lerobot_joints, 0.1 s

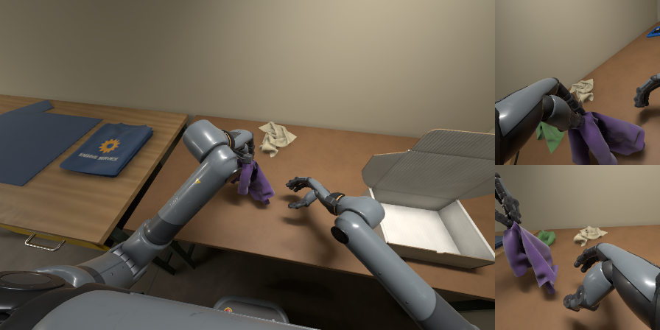R joints -6 45 -28 128 37 -38 56, 477 -90 89, 1 73 -69, 100 2 3, 60, tips 17 8 123, 27 85 124, 6 85 125, -16 85 121. L joints 16 22 -29 132 11 -86 36, 520 68 211, 16 -19 -97, -96 21 -20, 0, tips 16 -38 124, 24 -52 125, 6 -53 125, -13 -48 121. Torso joints 712. Base. Head 9 49. Camera 127 12 624, 65 10 -75, 15 -99 0
{"right_j1.pos": -5.9, "right_j2.pos": 45.0, "right_j3.pos": -28.1, "right_j4.pos": 127.8, "right_j5.pos": 37.5, "right_j6.pos": -37.9, "right_j7.pos": 56.5, "right_grip.pos": 63, "right_thumb_x.pos": 16.5, "right_thumb_y.pos": 8.3, "right_thumb_z.pos": 123.3, "right_index_x.pos": 27.0, "right_index_y.pos": 84.9, "right_index_z.pos": 124.5, "right_middle_x.pos": 5.6, "right_middle_y.pos": 85.2, "right_middle_z.pos": 124.8, "right_ring_x.pos": -16.0, "right_ring_y.pos": 85.0, "right_ring_z.pos": 120.9, "left_j1.pos": 15.6, "left_j2.pos": 21.6, "left_j3.pos": -28.6, "left_j4.pos": 132.0, "left_j5.pos": 11.3, "left_j6.pos": -85.7, "left_j7.pos": 35.5, "left_grip.pos": 0, "left_thumb_x.pos": 15.9, "left_thumb_y.pos": -37.8, "left_thumb_z.pos": 124.4, "left_index_x.pos": 23.9, "left_index_y.pos": -52.2, "left_index_z.pos": 125.4, "left_middle_x.pos": 5.6, "left_middle_y.pos": -53.2, "left_middle_z.pos": 124.7, "left_ring_x.pos": -12.6, "left_ring_y.pos": -47.7, "left_ring_z.pos": 121.2, "t1.pos": 712.3, "forward.pos": 0.0, "left.pos": 0.0, "turn_left.pos": 0.0, "pan.pos": 8.6, "tilt.pos": 48.8}

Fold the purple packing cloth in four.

{"right_j1.pos": -7.3, "right_j2.pos": 44.6, "right_j3.pos": -28.2, "right_j4.pos": 126.6, "right_j5.pos": 39.8, "right_j6.pos": -34.9, "right_j7.pos": 55.8, "right_grip.pos": 63, "right_thumb_x.pos": 16.4, "right_thumb_y.pos": 8.6, "right_thumb_z.pos": 123.3, "right_index_x.pos": 27.1, "right_index_y.pos": 85.0, "right_index_z.pos": 124.4, "right_middle_x.pos": 5.6, "right_middle_y.pos": 85.3, "right_middle_z.pos": 124.7, "right_ring_x.pos": -16.3, "right_ring_y.pos": 85.1, "right_ring_z.pos": 120.9, "left_j1.pos": 15.6, "left_j2.pos": 21.6, "left_j3.pos": -28.6, "left_j4.pos": 132.0, "left_j5.pos": 11.3, "left_j6.pos": -85.7, "left_j7.pos": 35.5, "left_grip.pos": 1, "left_thumb_x.pos": 20.5, "left_thumb_y.pos": -70.0, "left_thumb_z.pos": 109.6, "left_index_x.pos": 21.7, "left_index_y.pos": -31.9, "left_index_z.pos": 115.7, "left_middle_x.pos": 5.6, "left_middle_y.pos": -44.3, "left_middle_z.pos": 119.7, "left_ring_x.pos": -12.3, "left_ring_y.pos": -48.0, "left_ring_z.pos": 120.7, "t1.pos": 712.4, "forward.pos": 0.0, "left.pos": 0.0, "turn_left.pos": 0.0, "pan.pos": 8.7, "tilt.pos": 48.8}
